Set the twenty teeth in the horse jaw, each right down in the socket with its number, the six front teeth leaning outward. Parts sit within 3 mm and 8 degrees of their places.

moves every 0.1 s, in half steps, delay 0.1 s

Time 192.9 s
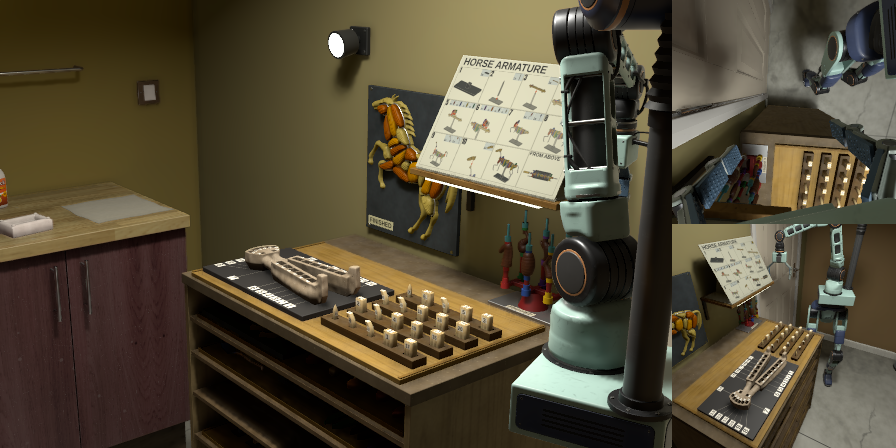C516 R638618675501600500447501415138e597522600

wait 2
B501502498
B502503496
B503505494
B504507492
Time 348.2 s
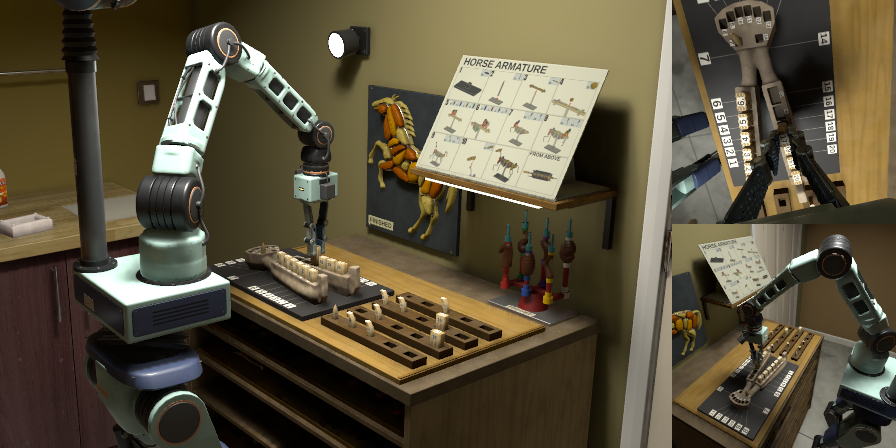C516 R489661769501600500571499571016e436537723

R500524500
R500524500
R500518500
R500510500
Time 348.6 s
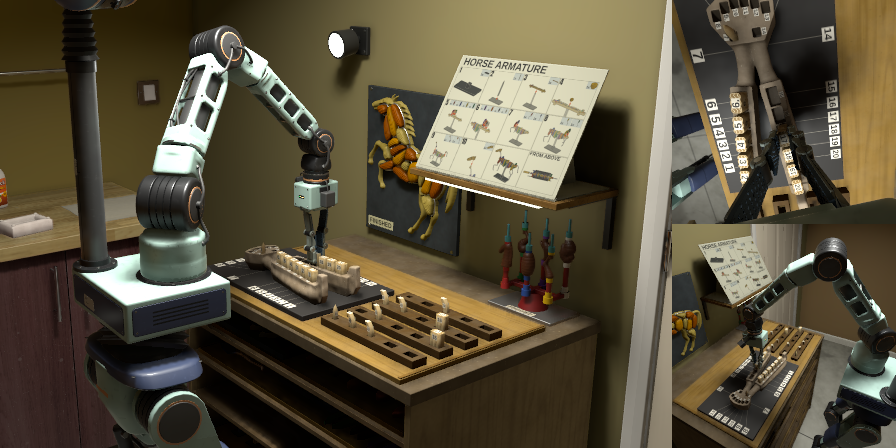C516 R489666769501600500571500571016e437539726

hold
hold
R500500500
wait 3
R500500500500500500512
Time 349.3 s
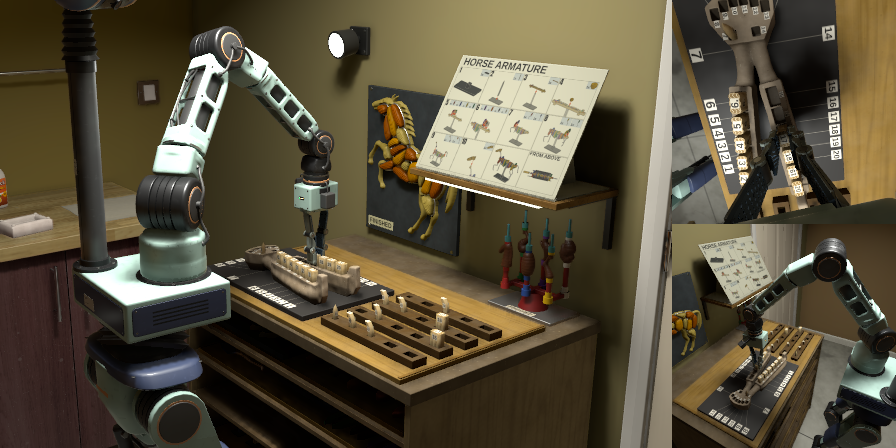C516 R489666769501600500571499571016e438539726

hold
hold
hold
hold
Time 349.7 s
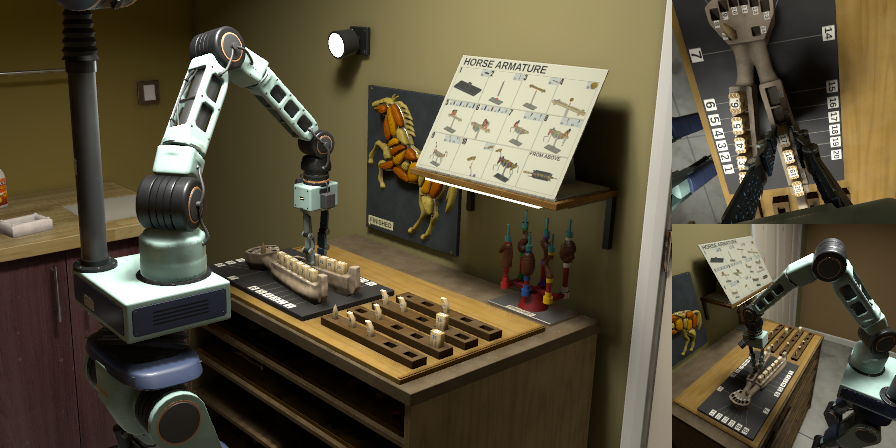C516 R489666769501600500571499571028e438539726

hold
R500488500
R501472498
R507460490
R519458480
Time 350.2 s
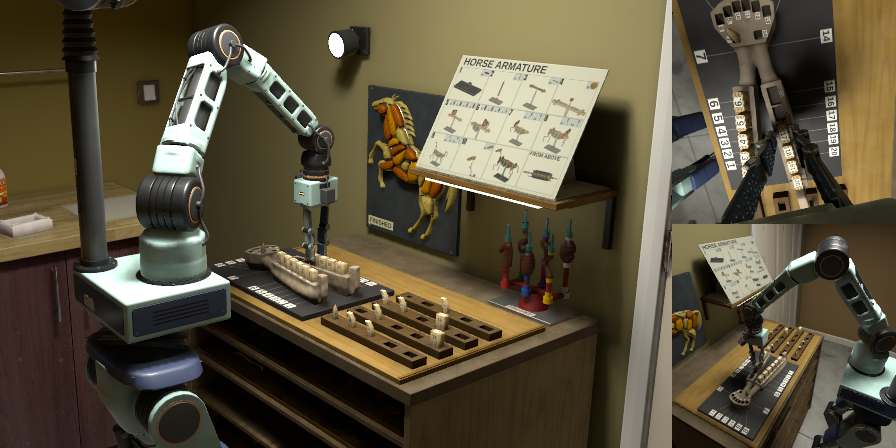C516 R490662769501600500571499571028e437538724

R542466456
R563480435500502500500
R574492423
R578496418500504500500
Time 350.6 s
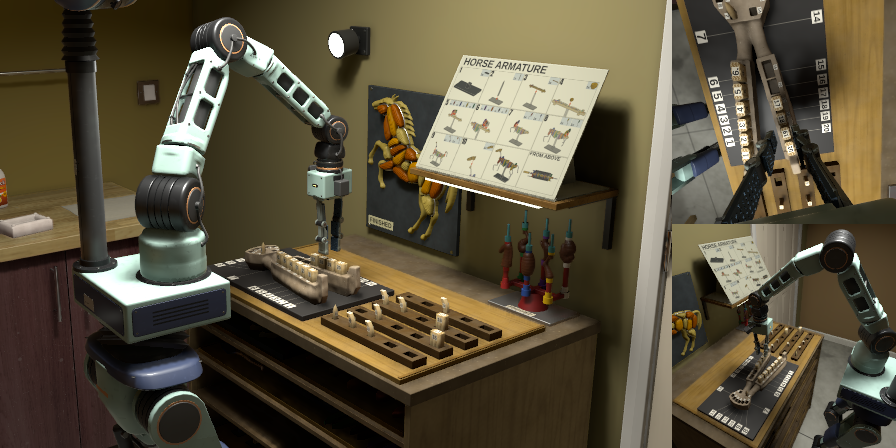C516 R500656758501600500571499570028e439534718

R578498418500504500500
R576500419500504500500
R577500422500504500500
R578498420498504499500
